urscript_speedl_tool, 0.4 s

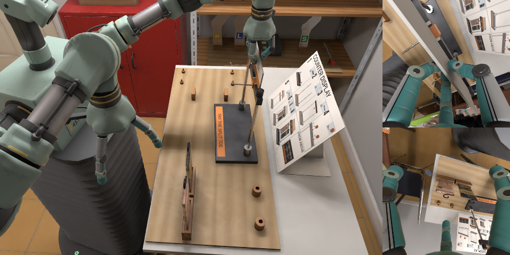R -166 511 416, 0 100 0, 33 0 95, 142, tips 0 -82 147, 71 41 147, -71 41 147. L 201 560 827, 4 100 2, 100 -4 -4, 1, tips 0 11 146, 6 -4 146, -6 -4 146. Base. Camera 1730, -1 73 68, 100 2 0

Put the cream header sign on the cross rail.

speedl(in_tool([-0.001, 0.000, 0.000, 0.00, 0.00, 0.00]), a=5) # right
rq_move(0) # right
set_thumb([0.000, 0.000, 0.000]) # right
set_index([0.000, 0.000, 0.000]) # right
set_middle([0.000, 0.000, 0.000]) # right
speedl(in_tool([-0.002, -0.002, 0.000, 0.00, 0.00, 0.00]), a=5) # left
rq_move(243) # left
set_thumb([0.000, 0.029, 0.011]) # left
set_index([0.033, -0.020, 0.017]) # left
set_middle([-0.030, -0.020, 0.014]) # left
set_base([0.000, 0.000, 0.000])
